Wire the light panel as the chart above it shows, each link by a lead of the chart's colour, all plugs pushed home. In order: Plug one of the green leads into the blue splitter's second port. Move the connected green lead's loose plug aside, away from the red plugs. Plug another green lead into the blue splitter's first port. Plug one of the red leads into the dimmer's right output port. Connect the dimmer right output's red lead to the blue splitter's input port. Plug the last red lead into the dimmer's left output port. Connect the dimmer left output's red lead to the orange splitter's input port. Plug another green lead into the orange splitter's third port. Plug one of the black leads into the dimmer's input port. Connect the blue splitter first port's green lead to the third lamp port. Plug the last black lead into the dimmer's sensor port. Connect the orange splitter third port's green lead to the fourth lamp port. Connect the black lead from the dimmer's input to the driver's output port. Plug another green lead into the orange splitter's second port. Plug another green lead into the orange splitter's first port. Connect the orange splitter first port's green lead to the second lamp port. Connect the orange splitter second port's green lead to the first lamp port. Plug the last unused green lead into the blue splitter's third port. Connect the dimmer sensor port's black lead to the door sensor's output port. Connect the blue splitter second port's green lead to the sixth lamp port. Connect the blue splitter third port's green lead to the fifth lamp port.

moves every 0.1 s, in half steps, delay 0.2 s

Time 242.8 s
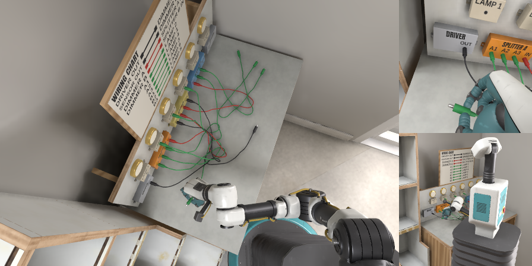C573 R476776269478593469432508573001t517535606i519556608m507545563r490543556l478542551e578757258

R464460525492564503500
R464460525492562503500
R463462524492562503500
R463462524492562503500t502509495i499491495
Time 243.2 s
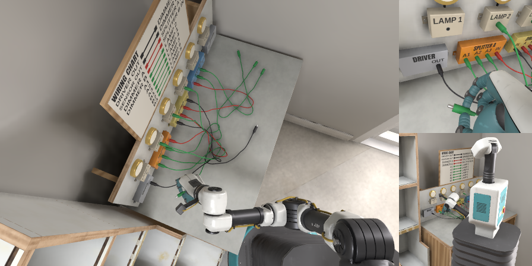C573 R469769275465591476467512594000t518535606i521556608m507545563r490543556l478542551e565756251

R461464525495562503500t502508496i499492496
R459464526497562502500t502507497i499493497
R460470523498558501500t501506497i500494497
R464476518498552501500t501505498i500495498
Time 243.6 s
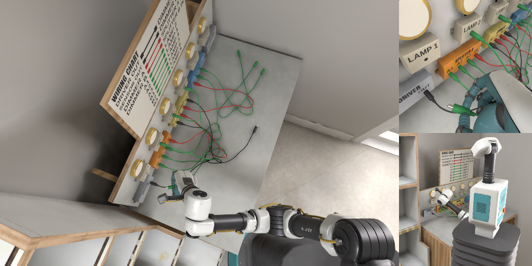C573 R462762280456589487505517598001t518535606i520556608m507545563r490543556l478542551e550752247

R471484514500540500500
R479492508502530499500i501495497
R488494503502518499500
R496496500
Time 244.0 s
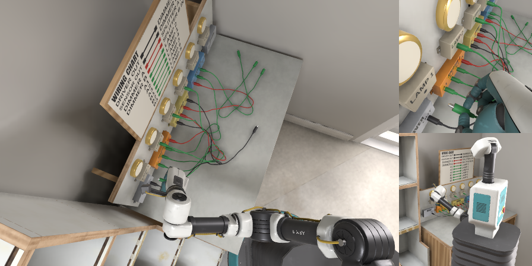C573 R455759285454589500535518592001t518535606i519556609m507545563r490543556l478542551e538746244

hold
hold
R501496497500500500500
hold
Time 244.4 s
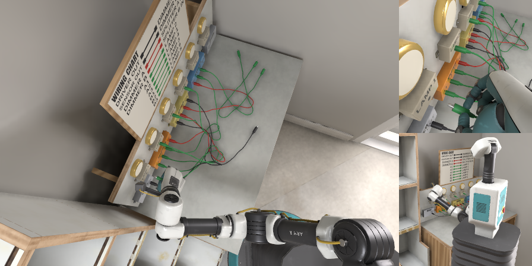C573 R454759285454589504541517590001t518535606i519556608m507545563r490543556l478542551e537745244

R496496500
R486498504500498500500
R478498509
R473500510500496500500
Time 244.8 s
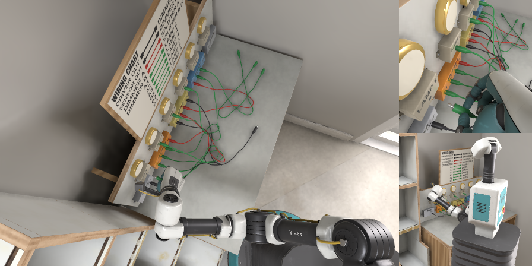C573 R452759286454589504540517590001t518535606i519556608m507545563r490543556l478542551e536744244

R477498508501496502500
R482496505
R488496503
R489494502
